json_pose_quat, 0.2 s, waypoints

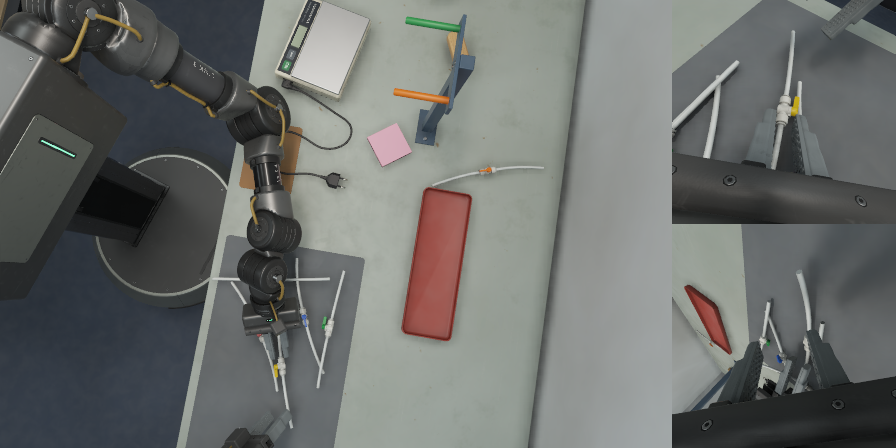R 602 -206 86, 21 66 -72, -55 -53 -65, 45. L 545 -95 40, 46 -67 -58, -81 -58 2, 17. Base. Camera 576 93 1175, -4 10 -99, 89 46 1
{"right": {"position": [0.602, -0.206, 0.086], "rotation": [0.373, -0.875, 0.308, 0.012], "gripper": 0.045}, "left": {"position": [0.545, -0.095, 0.040], "rotation": [0.218, 0.792, -0.404, 0.403], "gripper": 0.017}, "base": [0.000, 0.000, 0.000]}

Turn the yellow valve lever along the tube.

{"right": {"position": [0.603, -0.206, 0.085], "rotation": [0.372, -0.874, 0.311, 0.010]}, "left": {"position": [0.542, -0.091, 0.051], "rotation": [0.219, 0.795, -0.399, 0.401]}}
